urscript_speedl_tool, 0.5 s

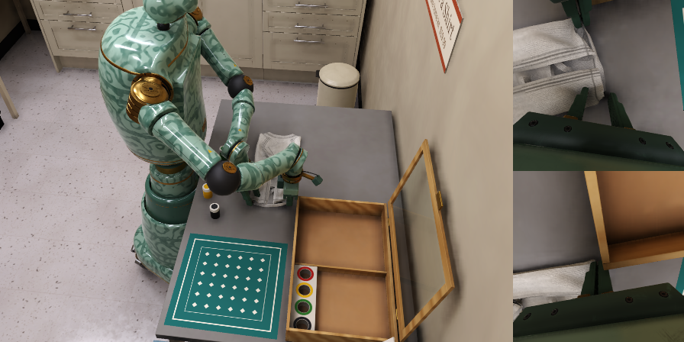R 99 1237 1046, -2 100 0, -9 0 -100, 3. L -26 1241 1065, 25 96 -14, -55 3 -83, 37. Base. Camera 1261, -1 72 69, 100 1 0

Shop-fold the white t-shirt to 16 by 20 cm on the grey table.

speedl(in_tool([0.000, 0.000, 0.000, 0.00, 0.00, 0.00]), a=5) # right
rq_move(252) # right
speedl(in_tool([0.000, 0.001, 0.005, 0.00, 0.00, 0.00]), a=5) # left
rq_move(170) # left
set_base([0.000, 0.000, 0.000])
